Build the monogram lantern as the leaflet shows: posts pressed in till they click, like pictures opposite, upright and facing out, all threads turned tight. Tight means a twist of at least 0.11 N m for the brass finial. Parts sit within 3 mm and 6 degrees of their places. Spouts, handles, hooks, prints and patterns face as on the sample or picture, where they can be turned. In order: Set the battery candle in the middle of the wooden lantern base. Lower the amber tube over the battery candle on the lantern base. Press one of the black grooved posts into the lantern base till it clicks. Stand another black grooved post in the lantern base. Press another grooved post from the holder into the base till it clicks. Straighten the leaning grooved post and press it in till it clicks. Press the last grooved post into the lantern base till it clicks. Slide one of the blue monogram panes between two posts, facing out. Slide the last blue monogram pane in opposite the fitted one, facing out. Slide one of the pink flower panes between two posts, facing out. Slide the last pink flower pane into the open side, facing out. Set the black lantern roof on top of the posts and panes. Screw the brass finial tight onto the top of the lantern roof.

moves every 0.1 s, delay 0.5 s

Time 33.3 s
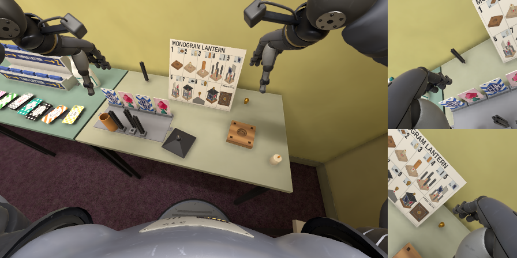C556 R546565339500600500504500600096t515488623i521606624m504606625r487607622l472604602e619542290 L431570343500600500496500400096t515512623i521394624m504394625r488393622l472396602e372562278

hold
R500498500 L500498500
R500494500e500495500 L500494500e500495500
R500489500e500489500 L500489500e500488499
R500485500e500483500 L500485500e500483499
R500480499e500479499 L500480499e500479499
R500475499e500477500 L500475499e500477501
R500473500e499477501 L500473500e501477503
R500477500e499479500 L500477500e501480502
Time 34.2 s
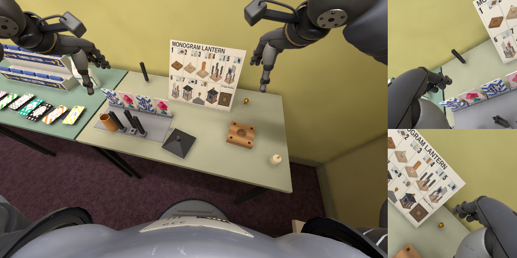C557 R546565339500600500504500600096t515488623i521606624m504606625r487607622l472604602e619542290 L431570343500600500496500400096t515512623i521394624m504394625r488393622l472396602e372562278

R500481500e500482500 L500481500e501483501
R500481500e500481500 L500481500e500481500
R500481500e500480500 L500481500e500480499
R500479500e500479500 L500479500e500479500
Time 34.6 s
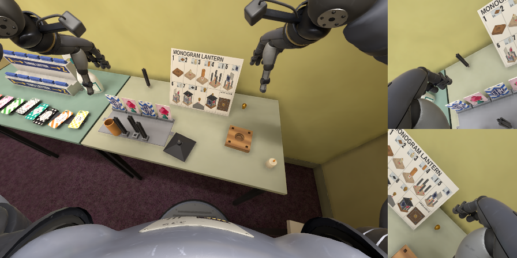C556 R546563339500600500504500600096t515488623i521606624m504606625r487607622l472604602e618542291 L431568343500600500496500400096t515512623i521394624m504394625r488393622l472396602e372561279

R500479499e500479500 L500479500e500479500
R500480499e500480500 L500480500e500479500
R500481500e500481500 L500481500e500481500
R500480500e500481500 L500480500e500481500
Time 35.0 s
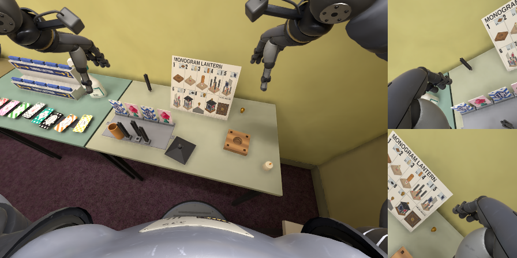C556 R546563339500600500504500600096t515488623i521606624m504606625r487607622l472604602e618543291 L431568343500600500496500400096t515512623i521394624m504394625r488393622l472396602e372562279

R500480500e500480500 L500480500e500480500
R500481500e500480500 L500480499e500480500
R500481500e500481500 L500481499e500481500
R500482500e500482500 L500482500e500482500
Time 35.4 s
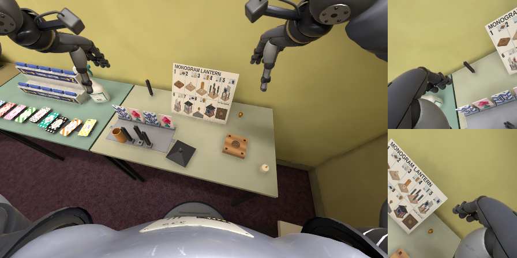C556 R546563339500600500504500600096t515488623i521606624m504606625r487607622l472604602e618541291 L431568343500600500496500400096t515512623i521394624m504394625r488393622l472396602e372561279

R500483500e500483500 L500483500e500482500
R500484500e501484500 L500484500e500483499
R500482500e501481500 L500482500e500482499
R500482500e501480499 L500482500e499479498
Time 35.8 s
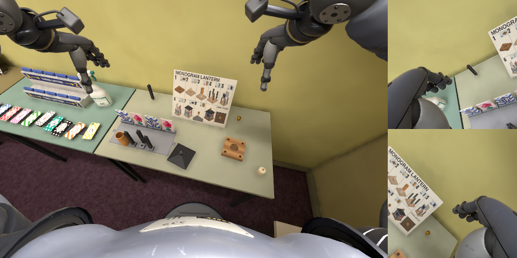C556 R546563339500600500504500600096t515488623i521606624m504606625r487607622l472604602e618541291 L431568343500600500496500400096t515512623i521394624m504394625r488393622l472396602e372561279

R501486499e501483499 L500486500e499481497
R501491499e501489499 L500491500e499489498
R500496500
hold
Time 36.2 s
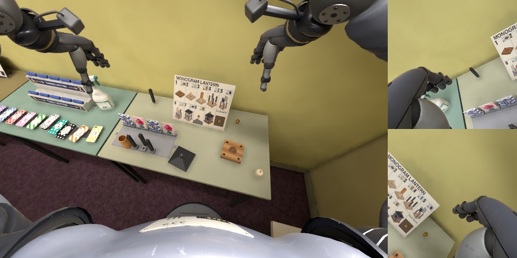C556 R546564339500600500504500600096t515488623i521606624m504606625r487607622l472604602e618542291 L431569343500600500496500400096t515512623i521394624m504394625r488393622l472396602e372561279

L500499500
hold
hold
hold
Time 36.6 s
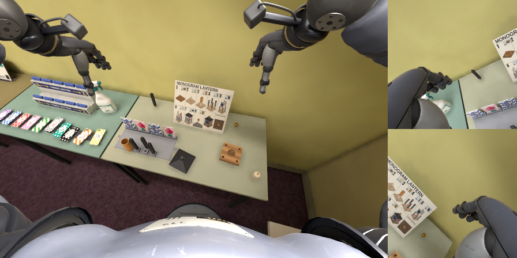C556 R546565339500600500504500600096t515488623i521606624m504606625r487607622l472604602e619542291 L431570343500600500496500400096t515512623i521394624m504394625r488393622l472396602e372562278

Rr500499500
Ri501500500m501500500r500480501l501492504
Ri502500500m502500500r501448487l503463506
Ri502500500r502438457l507439486
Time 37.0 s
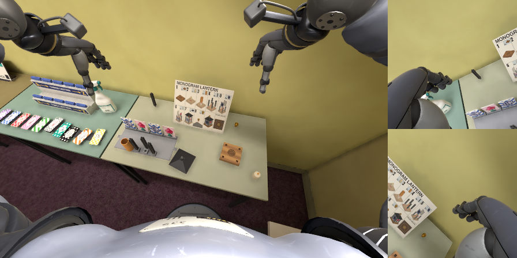C556 R546565339500600500504500600096t515488623i521606624m504606625r487607622l472604602e619542290 L431570343500600500496500400096t515512623i521394624m504394625r488393622l472396602e372562278

Rr502460448l506448460
Rr502488462l504475456
Rr501499488l500497472
Rr500500498l500500492
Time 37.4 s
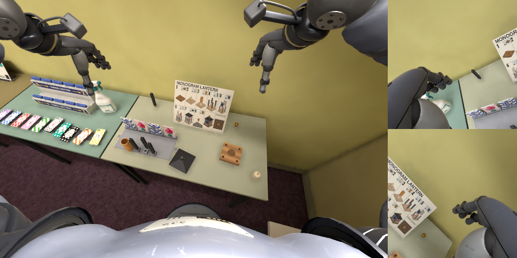C556 R546565339500600500504500600096t515488623i522605624m505606625r488580621l473590608e619542290 L431570343500600500496500400096t515512623i521394624m504394625r488393622l472396602e372562278

Rr500500498l501500498
Rr500500498l501500498 Lr500502500
Rr500500498 Li501500500m501500500r500520501l501508504
Rr500500498 Li502500500r501551487l503537506
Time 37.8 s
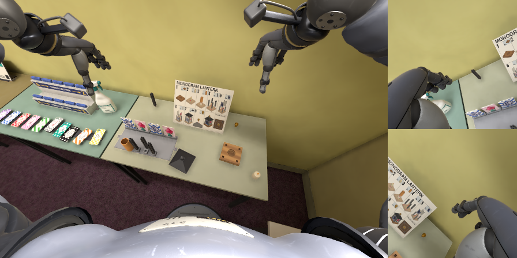C556 R546565339500600500504500600096t515488623i523606624m506606625r490540569l479538564e619542290 L431570343500600500496500400096t515512623i521394624m504394625r488393622l472396602e372562278

Li502500500m502500500r502561457l507561486
Lr502540448l506552460
Lr502514464l504525456
Lr501501487l501504475
hold
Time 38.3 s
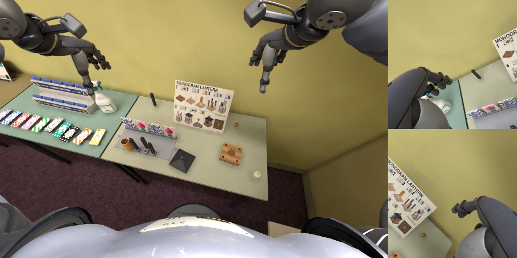C556 R546565339500600500504500600096t515488623i523606624m506606625r490540567l479539560e619542290 L431570343500600500496500400096t515512623i522395624m505394625r488408623l473402605e372562278

R501501500t500504501i500493501m500496500 Lr500500498l501500498
R504505500500499500500t500512501i500485501m500488500 Lr500500498l500500498
R509512500500498500500i501486501m500488500 Lr500500498l500500498
R516523499500497500500t500513500i501489500m500488500 Ll500500498
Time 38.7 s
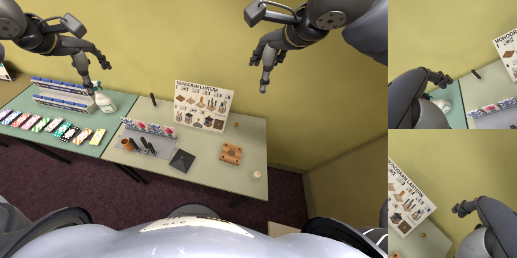C556 R546565339500600500504500600096t515488623i523606624m506606625r490540566l479539560e619542290 L431570343500600500496500400096t515512623i523394624m506394625r490460570l479462567e372562278

R523532498500495500500t500510500i500496500m500489500 Lr500499499
R527539497500494500500t500506500i500496500m500495500
R527542496500494500500t500502500i500501500m501500500 Ll500499499
R526544494500494500500t500509500i500496500m500497500r500501499l500501499
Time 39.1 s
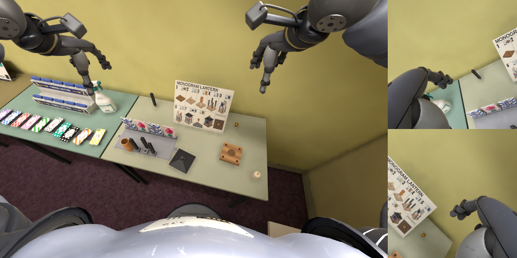C556 R548566339500600500503500600085t515496624i523594626m506598625r490540566l479539560e620543290 L431570343500600500496500400096t515512623i523394624m506394625r490460568l479462562e372562278

R524544492500493500500t500502500i500499500m500497500r500501500l500501500
R522544491501493500500t500510500i499495500m500494500r500500499l500500499
R521545489501493500500t500497500i500501500m501500500r500500501l500500501
R519546487500494500500i500501500m500501500
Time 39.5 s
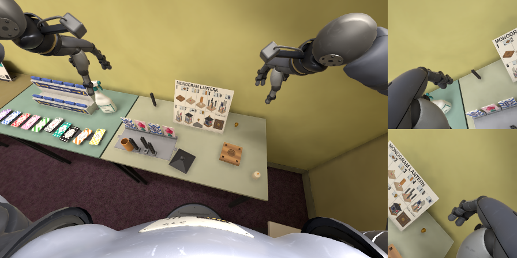C556 R558582338500600500496500600065t515507624i524586626m506587625r490540566l479539560e627550279 L431570343500600500496500400096t515512623i523394624m506394625r490460566l479462561e372562278

R517546485500494501500
R515546484500493501500
R513546482500493500500
R510545480500493500500
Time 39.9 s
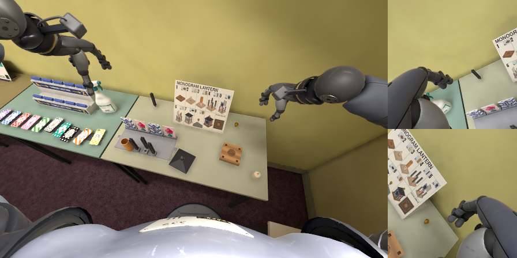C556 R569604334500600500484500599054t515514624i523583626m506583625r490540566l479539559e636557259 L431570343500600500496500400096t515512623i523394624m506394625r490459566l479461560e372562278

R508545479500494500500
R507545477500494500500
R504544475500493500500
R503544474500493500500
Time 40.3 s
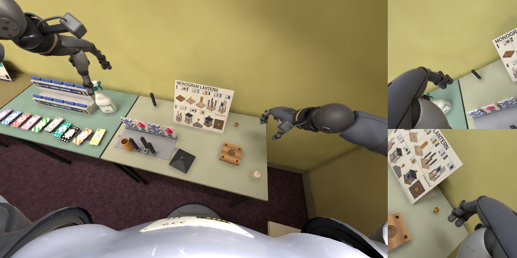C556 R576625327500600500474500596061t515509624i524585626m506585625r490540567l479539560e638558248 L431570343500600500496500400096t515512623i523394624m506394625r490459566l479461560e372562278

R501543473500494500500
R499540474500495500500e498509504
R497536476500495500500e498510504
R498525483500496500500
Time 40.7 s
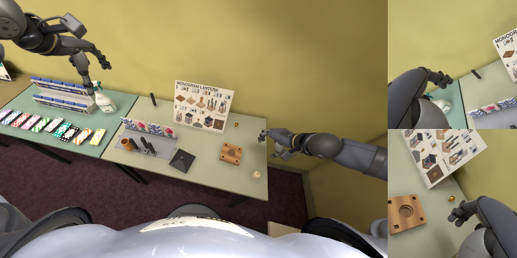C556 R579645317500600500464500593061t515509624i524585626m506585625r490540567l479539560e639559244 L431570343500600500496500400096t515512623i523394624m506394625r490459566l479461560e372562278

R498516488500497500500
R500507495
hold
hold
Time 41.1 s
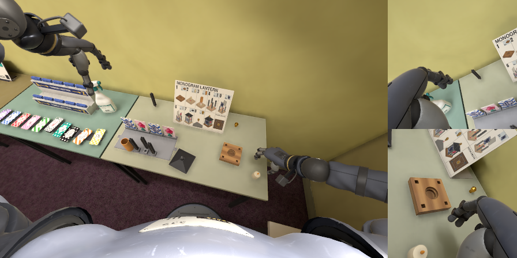C556 R578663305500600500456500590061t515509624i524585626m506585625r490540567l479539560e638564245 L431570343500600500496500400096t515512623i523394624m506394625r490459566l479461560e372562278

hold
hold
R500506500t500505500i500496500m500495500
R500513501
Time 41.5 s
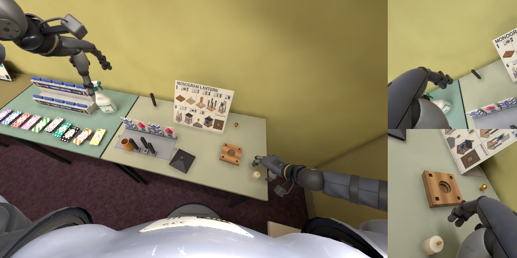C556 R578667302500600500453500589061t515509624i524585626m506585625r490540567l479539560e638566244 L431570343500600500496500400096t515512623i523394624m506394625r490459566l479461560e372562278

R499519501t500505500i500496500m500495500
R500522500t500504500i500495500m500495500
R500521500t500504500i500495500m500495500
R500516500t500504500i500495500m500495500
R500509500t500504500i500494500m500495500
R500504500t500504500i500494500m500495500
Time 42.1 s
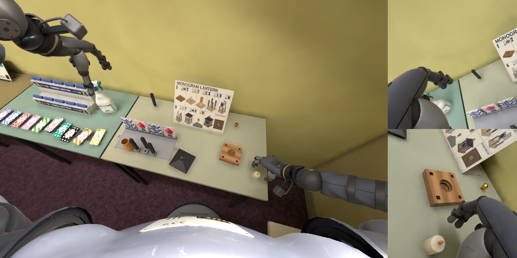C556 R578670303500600500453500588055t515512624i524582626m506581625r490540567l479539560e637568245 L431570343500600500496500400096t515512623i523394624m506394625r490459566l479461560e372562278

Rt500504500i500494500m500495500
Rt500504500i500494500m500495500
Rt500504500i500494500m500495500
Rt499504500i500494500m500495500
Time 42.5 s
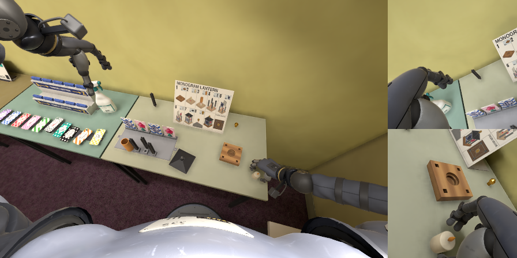C556 R578679303500600500453500588044t515517624i524576626m506575625r490540567l479539560e635574247 L431570343500600500496500400096t515512623i523394624m506394625r490459566l479461560e372562278

Rt499505500i500494500m500495500
Rt500502500m500495500
Ri500497499m500499499
Rt501509498i499495498m500497498r500500498l500500499
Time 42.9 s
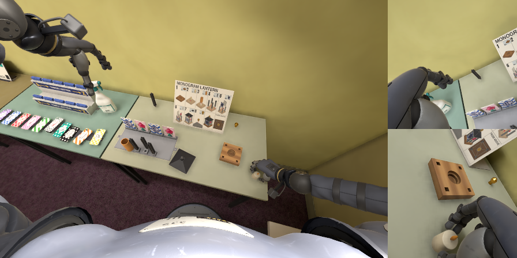C556 R578680303500600500454500589031t516522624i524568626m506568625r490540567l479539560e635575247 L431570343500600500496500400096t515512623i523394624m506394625r490459566l479461560e372562278

R500499500t501517496i499493497m500495497r500500497l500500497
R499494500t502520494i499491497m500493497l501500497
R497487503t502518495r500500497
R491480510t502518495i498490497m500492497r500500497l501501497
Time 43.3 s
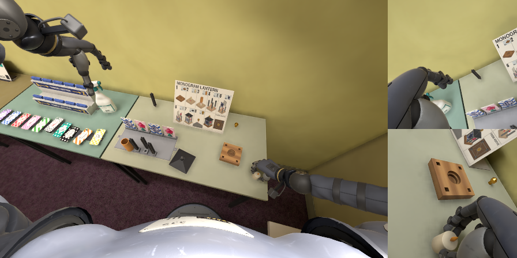C556 R578680303500600500454500589025t515524625i524563626m506564626r490540567l479539560e635575247 L431570343500600500496500400096t515512623i523394624m506394625r490459566l479461560e372562278

R484476518r500500497
R476480528r500500497l500500498
R470489534r500500497l500500498
R468495536e486515535
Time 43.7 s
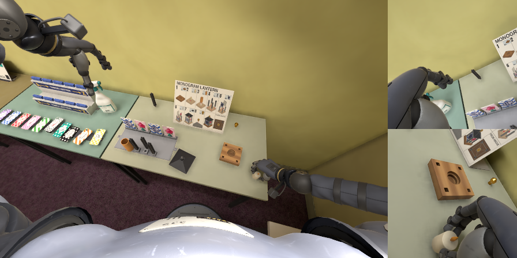C556 R578678303500600500453500589022t515526624i524563625m506563625r490540564l479539558e635574247 L431570343500600500496500400096t515512623i523394624m506394625r490459566l479461560e372562278

R468499537r500501497l500501498e483515537
R470502535e480516535
R473504530e480515530
R481506521r499501499l500501499e484512520
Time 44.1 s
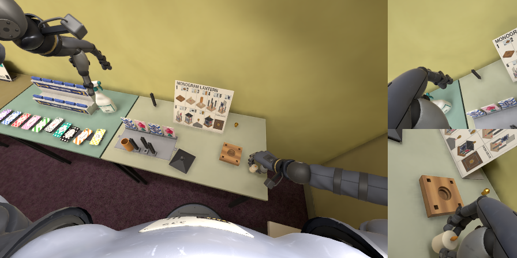C556 R571670311500600500454500589022t515526624i524563625m506563625r490540560l479540555e635573252 L431570343500600500496500400096t515512623i523394624m506394625r490459566l479461560e372562278

R490508512e490508511
R497505505
Rt503518495r500502499
hold
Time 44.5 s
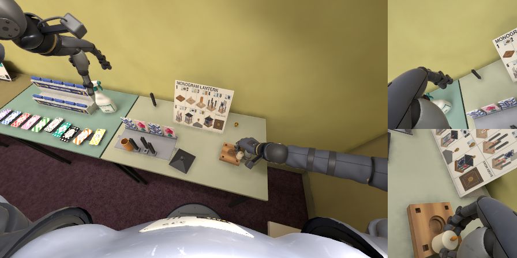C557 R556669328500600499453500589022t515526624i524563625m506563625r491541557l479541552e625581271 L431570343500600500496500400096t515512623i523394624m506394625r490459566l479461560e372562278

R500500499
L500500500
R499501500
R499503500499500501500
